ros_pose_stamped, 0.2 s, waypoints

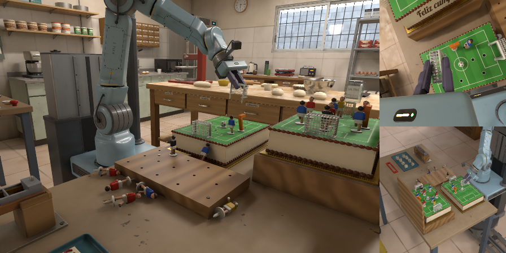R 460 211 205, 67 -13 -73, -22 -97 -3, 20. Base. Camera 863 -503 286, -62 74 -27, 76 65 1
pose: {position: {x: 0.4601, y: 0.2111, z: 0.2052}, orientation: {x: 0.923, y: -0.109, z: 0.368, w: 0.025}}
gripper: {position: 0.0205}
base: {forward: 0.0000, left: 0.0000, turn_left: 0.000}

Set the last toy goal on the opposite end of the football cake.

pose: {position: {x: 0.4482, y: 0.2554, z: 0.1739}, orientation: {x: 0.912, y: -0.026, z: 0.409, w: 0.002}}
gripper: {position: 0.0128}
